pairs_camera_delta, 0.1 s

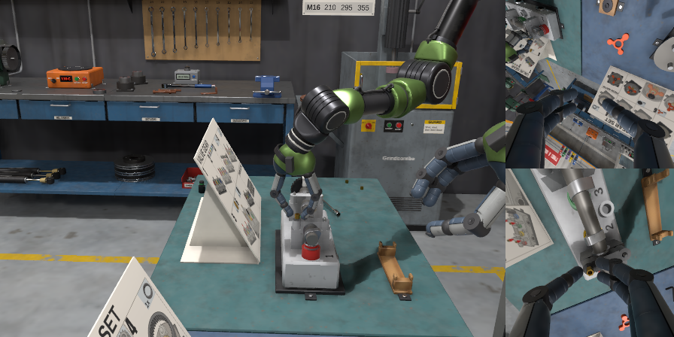R 98 92 1062, 9 95 29, 94 2 -33, 18, tips 0 -18 145, 12 17 147, -12 17 147. L 216 49 579, -61 56 56, -4 68 -73, 36, tips 0 27 145, 12 -26 146, -12 -26 146. Base. Camera 585, 1 -95 -32

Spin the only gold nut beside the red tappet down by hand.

R: position x=+7 y=+5 z=-15 rotation rx=+0.0 ry=-27.6 rz=-8.9 thumb thumb_x=+0 thumb_y=+1 thumb_z=+0 index index_x=+0 index_y=+0 index_z=+0 middle middle_x=+0 middle_y=+0 middle_z=+0 | L: position x=+0 y=+1 z=+0 grip=+1 thumb thumb_x=+0 thumb_y=+0 thumb_z=+0 index index_x=+0 index_y=+0 index_z=+0 middle middle_x=+0 middle_y=+0 middle_z=+0 | base forward=+0 left=+0 turn_left=+0.0
